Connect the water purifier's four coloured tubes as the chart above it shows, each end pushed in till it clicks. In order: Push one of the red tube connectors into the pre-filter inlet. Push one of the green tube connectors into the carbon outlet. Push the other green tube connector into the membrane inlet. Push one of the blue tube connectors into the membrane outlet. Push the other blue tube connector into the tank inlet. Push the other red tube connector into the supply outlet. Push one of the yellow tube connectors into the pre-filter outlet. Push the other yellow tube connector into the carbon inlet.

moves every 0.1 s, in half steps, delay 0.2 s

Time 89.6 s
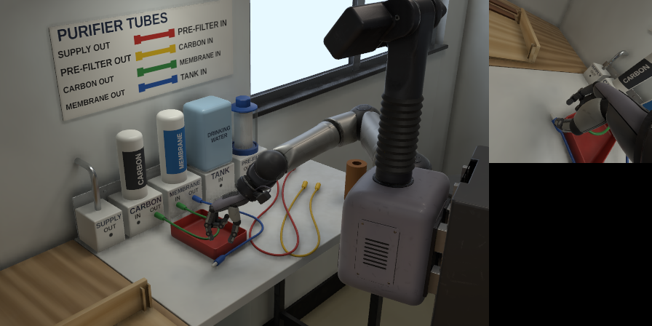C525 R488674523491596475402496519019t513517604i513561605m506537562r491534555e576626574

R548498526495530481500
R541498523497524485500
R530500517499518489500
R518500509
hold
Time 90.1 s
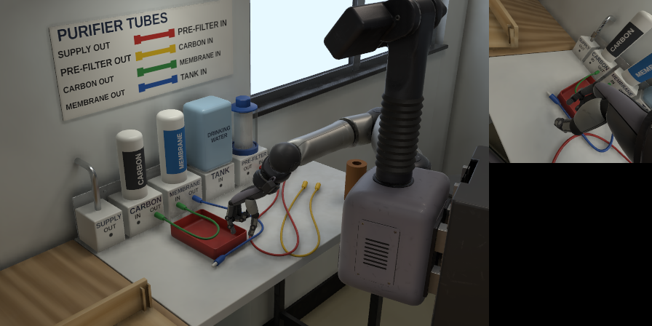C525 R498674529497596471410510542019t513517604i513561605m506537562r491534555e585627574

hold
hold
R500516500
R499534502
R497554503
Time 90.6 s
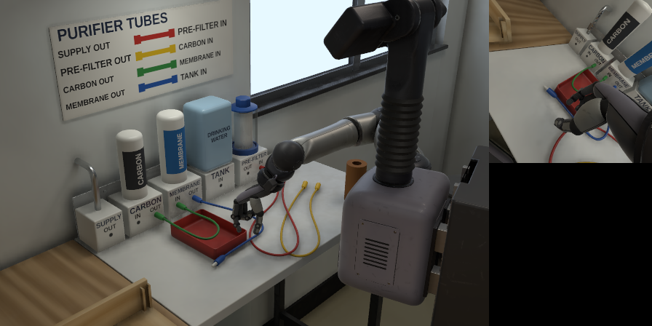C525 R502674531499596471413514547019t513517604i513561605m506537562r491534555e586627574

R495562503
R490562510501500498500
R481552518
R471534526
R467516528
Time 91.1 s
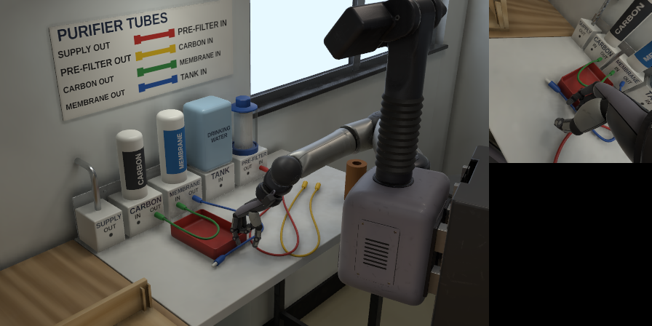C525 R501684532500596471413514547019t513517604i513561605m506537562r491534555e586630574

R471504526
R476500520i499500501
hold
hold
Ri499503500
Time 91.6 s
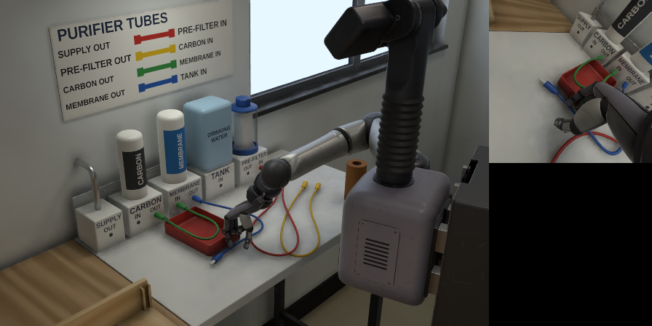C525 R495688537500596471413514547018t513517604i513559605m506537562r491534555e582631574

Ri499504500
hold
Ri499505500
hold
Ri499505500
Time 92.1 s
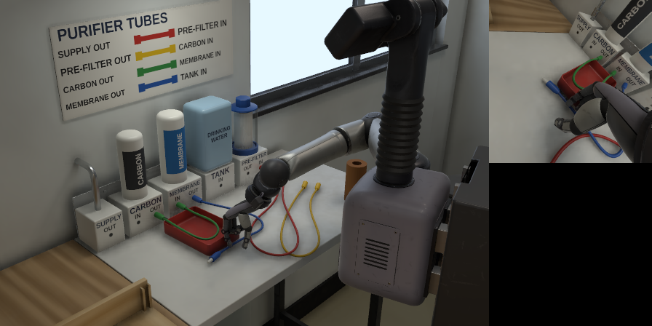C525 R495688538500596471413514547018t513518604i513559605m506537562r491534555e582630574

Ri499505500
hold
Ri500505500
hold
hold
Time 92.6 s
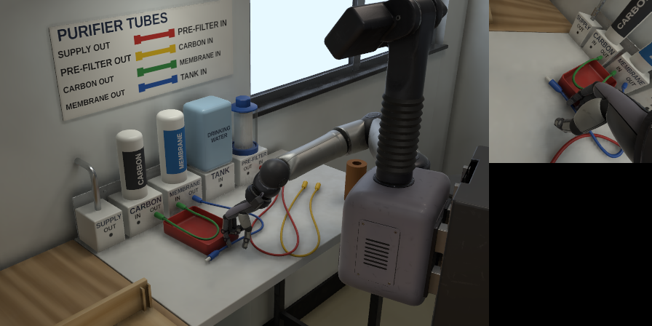C525 R495688538500596471413514547019t513518604i512561605m506537562r491534555e582630574

hold
R502494494
R505490484504500498500
R495486468515500497500
R480488455526500493500i500499500
R462490446536502491500i500497500
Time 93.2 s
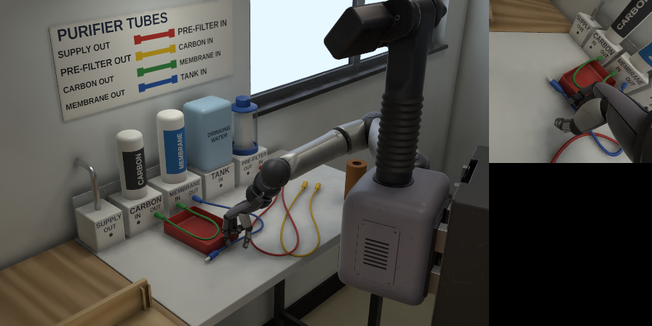C525 R496688537500596472413514547021t513518604i512565605m506537562r491534555e582630574

R449492446542502490500i500496500e364494477
R442492451544502490500e360494466
R440496459544504490500
R440502472543504488500
R443512485539504490500
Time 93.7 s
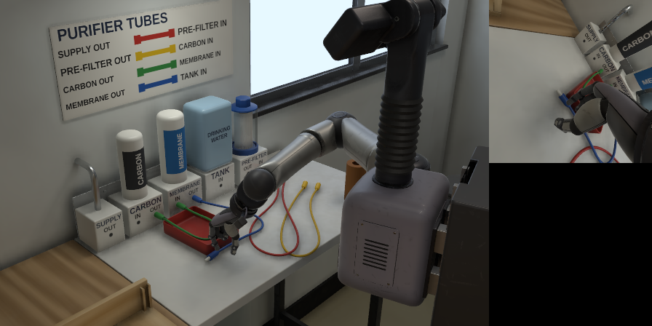C525 R488686529506600495414508550019t513518604i512562605m506537562r491534555e560629571

R457520496529504493500
R475530503519502495500
R489530507
R498526506
hold
